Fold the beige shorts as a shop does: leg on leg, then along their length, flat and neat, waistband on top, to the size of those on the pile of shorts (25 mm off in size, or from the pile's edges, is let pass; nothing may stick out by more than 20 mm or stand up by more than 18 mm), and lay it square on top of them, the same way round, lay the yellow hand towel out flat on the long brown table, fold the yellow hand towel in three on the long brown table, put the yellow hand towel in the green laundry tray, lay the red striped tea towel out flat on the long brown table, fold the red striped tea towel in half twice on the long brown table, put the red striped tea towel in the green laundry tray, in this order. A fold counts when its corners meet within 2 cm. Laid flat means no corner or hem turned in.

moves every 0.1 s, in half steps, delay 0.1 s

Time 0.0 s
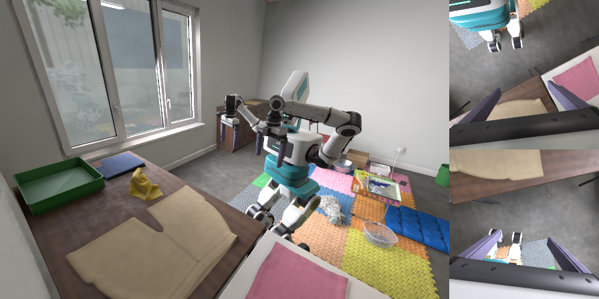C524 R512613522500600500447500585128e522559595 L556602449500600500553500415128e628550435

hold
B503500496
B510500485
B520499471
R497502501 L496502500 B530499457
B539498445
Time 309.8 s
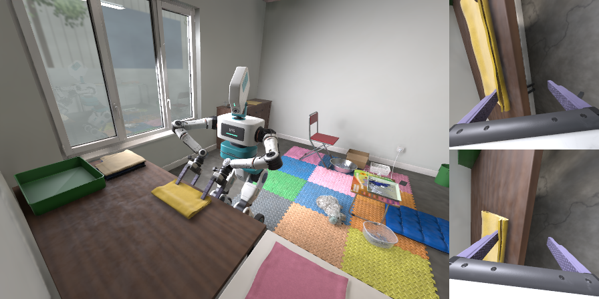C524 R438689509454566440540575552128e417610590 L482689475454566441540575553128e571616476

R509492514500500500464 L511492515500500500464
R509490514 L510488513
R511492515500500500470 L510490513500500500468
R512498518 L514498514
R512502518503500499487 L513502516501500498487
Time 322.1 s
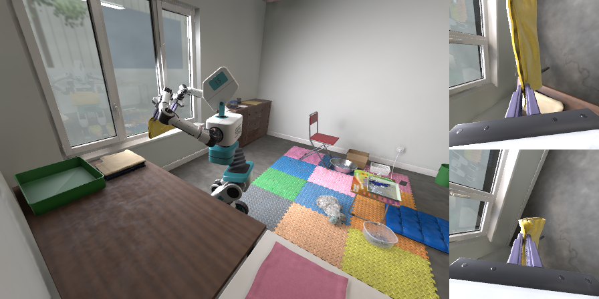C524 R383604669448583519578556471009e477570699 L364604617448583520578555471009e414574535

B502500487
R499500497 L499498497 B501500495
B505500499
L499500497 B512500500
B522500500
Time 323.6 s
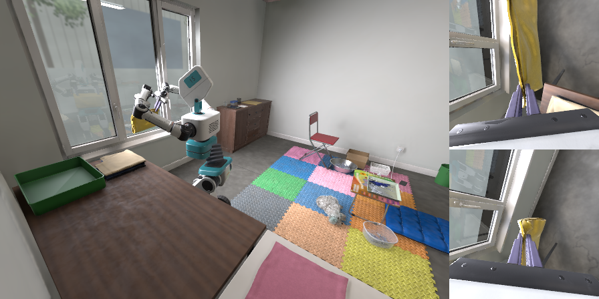C524 R336604696449583522576556468009e431570721 L315604645449583522577556468009e361574560

B565500500
B562500500
B557500500
B551500500
B545500500
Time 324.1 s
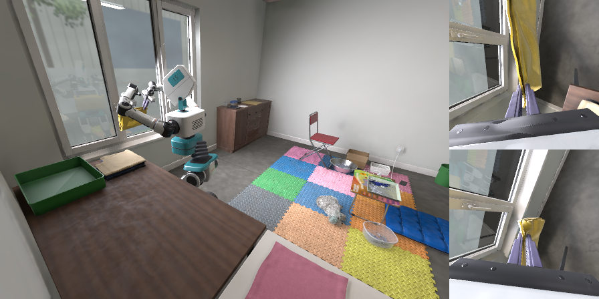C524 R304604710449583522577556468009e398570735 L282604658449583522577555468009e329574574

B537500501
B529500501
B520500500
B511500500
B504500501
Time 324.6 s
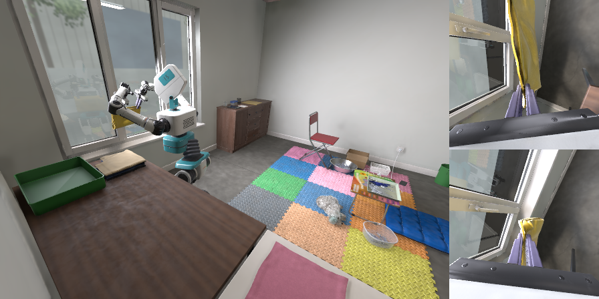C524 R286604717449583522577556468009e380570743 L264604665449583522577555468009e311574581

B501500506
B502500513
B504500522
R498500499 B506500529
R498500499500500500500 L499500497 B507500536
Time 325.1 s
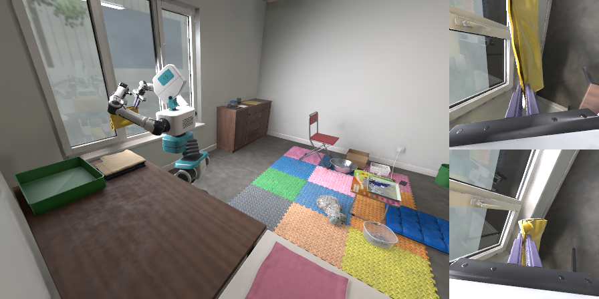C524 R282604713448583520578556471009e375570742 L262604660448583520578556471009e312574578

B508500542
B509501549
R501500498 L499500497500498500500 B510501555
B511501560
L501500498 B512500565
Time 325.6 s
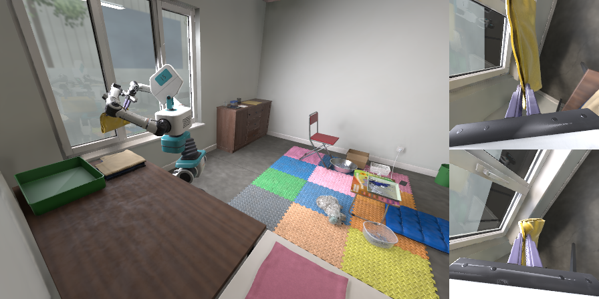C524 R266604690445583510582556484009e353570735 L255604635445583510582556485009e319574563

B513500570
R498500499 L501500498 B513501573
B514501576
B515501579
B515501581
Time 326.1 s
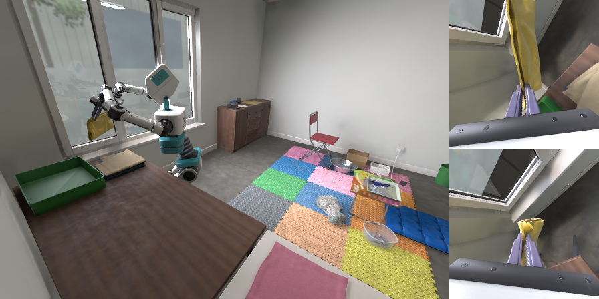C524 R250604650445583495583556507009e321570716 L255604594445583495583556507009e335574541

B515502582
R503498499 B515501582
B515501581
B514501580
B514501579
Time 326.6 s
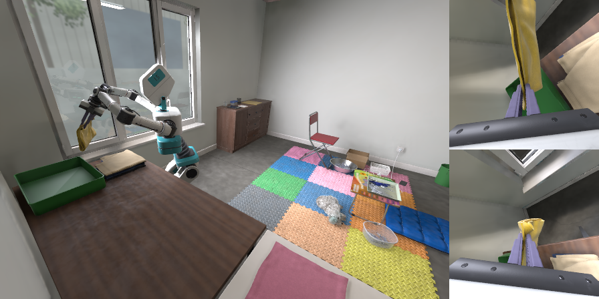C524 R246604595449583477576556534009e288570678 L269604544450583477575556535009e366574521

B514501577
B513501573
B513501569
B512501565
R499500502 B511501560
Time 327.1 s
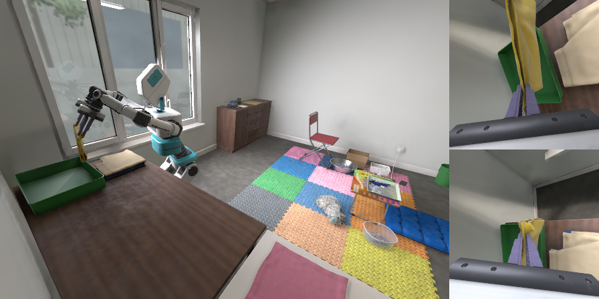C524 R256604555457583465564556553009e276570650 L291604512457583464564556553009e387574515

B510500554
B509500548
B507500542
B506500536
R499498502 L499498502 B505500529
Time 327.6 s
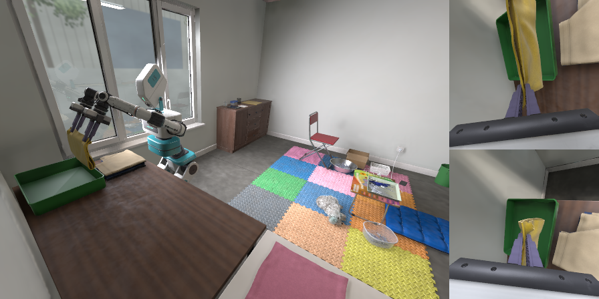C524 R270604526465583457552556565009e271570624 L313604491465583457552556565009e407574513

B504500521
R497500501 B503500513
R497500503 L497500501 B501500506
hold
hold
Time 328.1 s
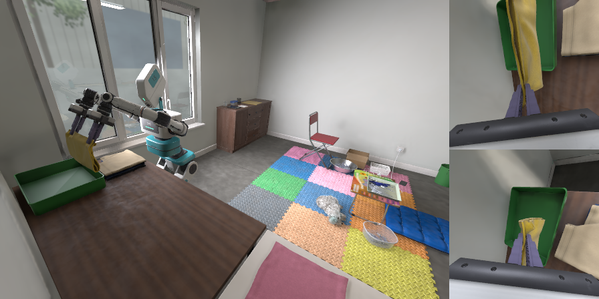C524 R276604517468583454547556568009e270570615 L322604486469583454547556569009e413574514

hold
hold
hold
hold
hold
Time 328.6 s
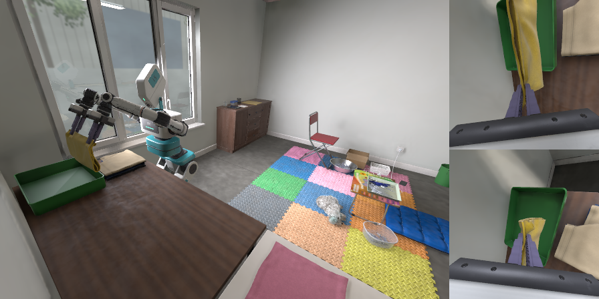C524 R276604518468583454548556568009e270570615 L322604486469583454547556568009e413574514

hold
hold
hold
hold
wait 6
R474504496497500503500 L472504494497500503500
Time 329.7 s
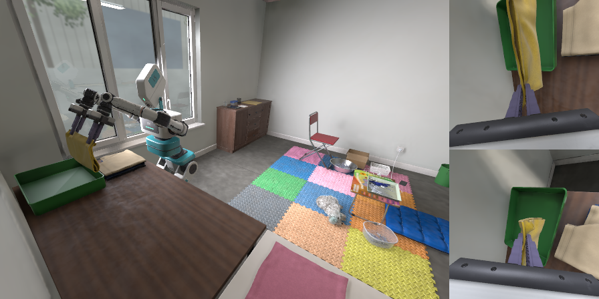C524 R276604517468583454547556568009e270570615 L322604486469583454547556569009e413574514

R446510490493502506500 L443510487492502505500
R434514487491502507500 L431512484489502506500
R436510488491502507500 L434510483491502507500
R440508490491502507500 L436510484491504507500
R438510489491502507500 L436510484490504509500
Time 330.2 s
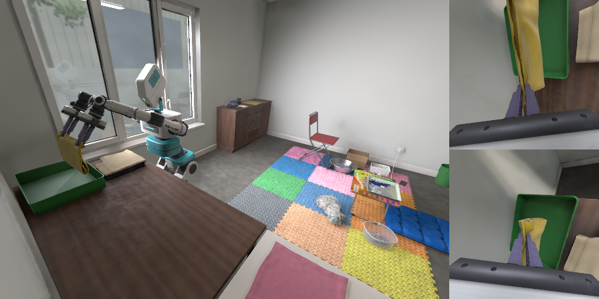C524 R261607515463578450546562563009e266574618 L307607482464578450546562564009e404576516

R436512488491502507500 L434510483490502509500
R438510489491504507500 L434510483490502509500
R438510489490504509500 L434510483489502506500
R440512488488502508500 L438510483488502508500
R452516479489502506500 L451516477488502508500
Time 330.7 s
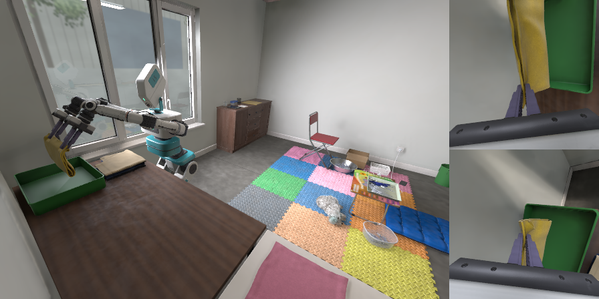C524 R244610511457571444543570557009e261579621 L289610478458572444543570557009e391579519

R465522469491500507500 L465524467490502509500
R474526462491500507500 L472526461491500507500
R473526464491500507500 L474526462491500507500
R472526466490500509500 L473526464488500508500
R473526464490500509500 L473528464488500508500
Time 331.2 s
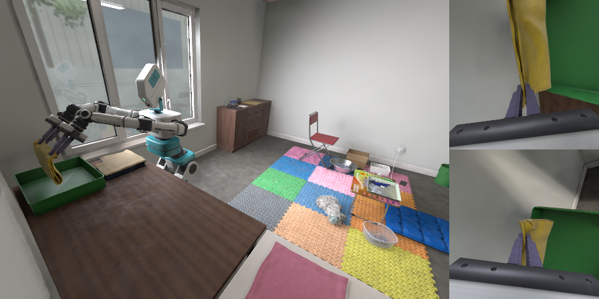C524 R235617503453564439539577551009e260584619 L279617469453564439539577551009e385585520

R473526464491500507500 L473526464491500507500
R472526466491500507500 L473526464491500507500
R472526466489500506500 L473526464491500507500
R474526466489500506500 L475526465491500507500
R480528475493500506506 L482526476493500506500
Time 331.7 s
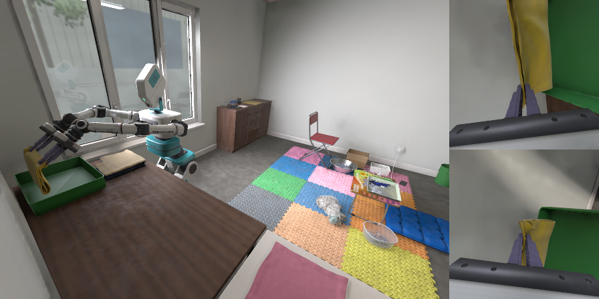C524 R227624493449555434534584544009e260591613 L272624459449555434534583544009e379593522

R489528485496500505500e504508491 L489528485494500504500
R491528490497500503500e501508496 L492528488
R491528490497500501500 L492530488497500501500
R491530490497500501500 L492530488497500503500
R493526491497500503500 L493528491
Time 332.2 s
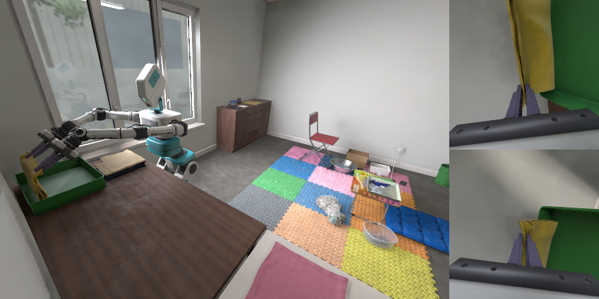C524 R224633489448552432531586541009e261595610 L268632455448551432531586541009e376599523

R496516494 L496516494
R498504499
hold
hold
hold
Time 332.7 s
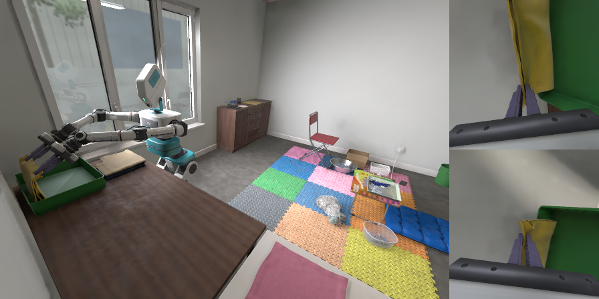C524 R223635488448550431530586540009e261598609 L268635454447551432531586540009e374602523

hold
L502498501
hold
R499498502
hold
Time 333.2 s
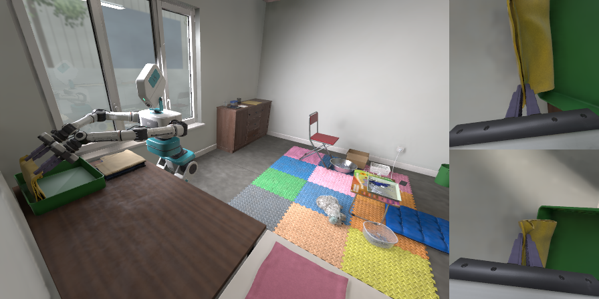C524 R223635488448550431530586540009e261597609 L268635454447551432531586540009e375601523

R500498500497502501500
hold
hold
L500500500497500501500
R499502502500500500500 L501502503
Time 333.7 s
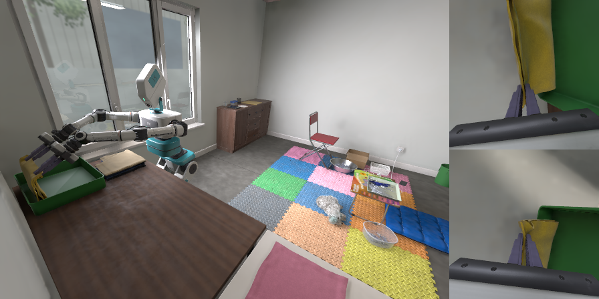C524 R223635488447550431531587539009e261598609 L268635454447550432531586540009e375601523

R506510511503500499500 L507508509503500499500
R514518518505500498500 L515516517506500496500
R517520524506500496500 L517520522506500496500
R517522524507500494500 L519524522506500496500
R517522524506500496500 L519522522506500496500
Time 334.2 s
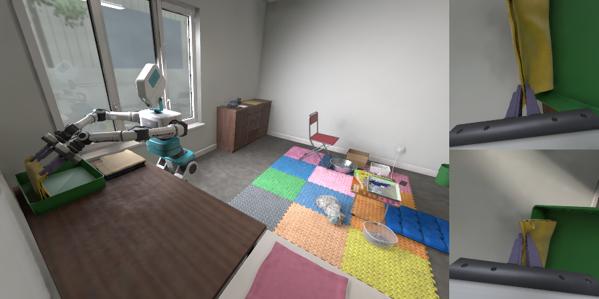C524 R227639492449554433533584543009e260598612 L271639458448554433533584543009e378601520

R517524522506500496500 L517522522507500494500
R517526524507500494500 L517526522507500494500
R518530526509500493500 L518532524507498494500
R518532524509500493500 L520534525507498492500
R518534524508500495500 L520532525509500493500
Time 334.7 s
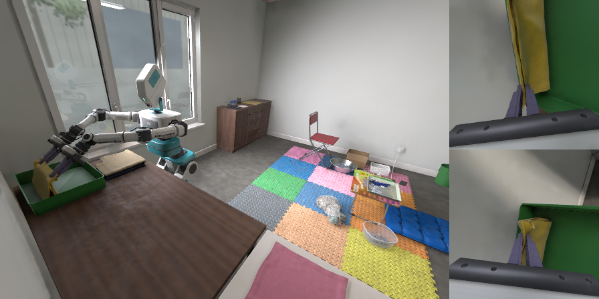C524 R232647499452561437537579549009e257598616 L276648465452561437537579548009e383601517

R518534524508500495500 L518532524509500493500
R518532524509502493500 L518532524509500493506
R518532526509502493500 L520534525509500493500
R520532525509500493500 L520534525509500493500
R518534524509500493500 L518532524509500493500
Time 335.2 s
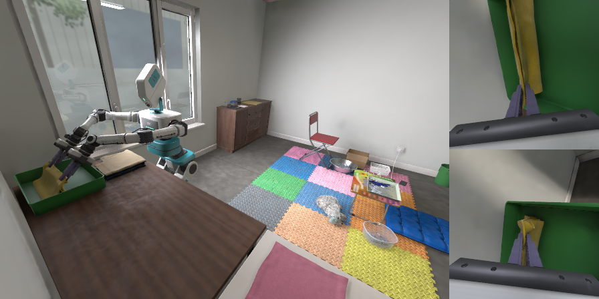C524 R237655505455568442542573554009e256600618 L281656471455568442541573554009e386602515

R518534524509500493500 L519532522509500493500
R518534524509500493500 L519534522510500491500
R517534524512500492500 L518534524512500492500
R517534524512500492500 L518534524512500492500
R518532524509500493500 L517534522509500493500
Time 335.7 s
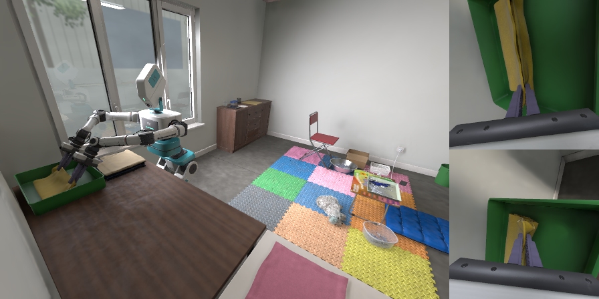C524 R242666512461577449547564561009e255602620 L287666478461577449547564561009e388605514

R515528521508500495500 L516528519507500494500
R512524518508500495500e501498498 L513522516507500494500
R511520515507500494500e500498500 L513522516507500494500
R509518514506500496500e499500502 L511520515506500496500
R506512511 L507512509
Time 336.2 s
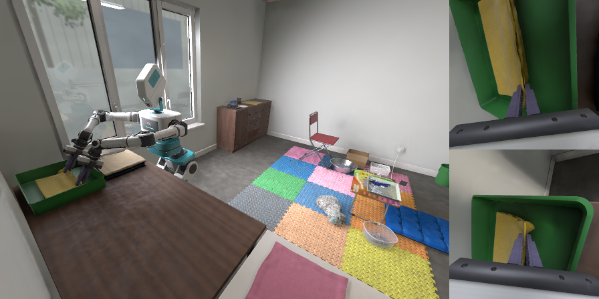C524 R246672517465581454550558564009e255602621 L290672483464581454550558564008e389607513

R503504503
hold
hold
R499498497503500499510 L499498497503498497510
R497496497503500497526 L497496497504500495526
R495494496503500497500 L497494497503500497500
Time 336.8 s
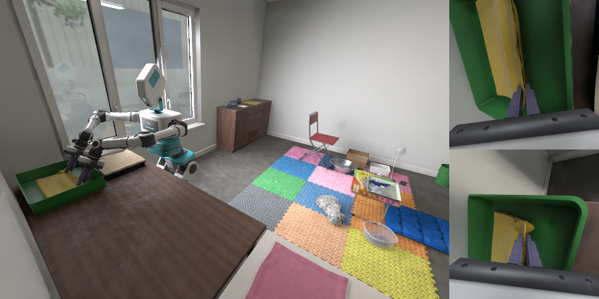C524 R246673518465582455550557565009e255602620 L291673483465582455550557565008e388607513

R497492497506500496531 L499492497505500498529
R505490504508500495500 L502490505508500495500
R512488513511500494505 L510488513510500491505
R512488518512500492500 L512486518513500490500
R512484518513500490503 L512484518512500492500
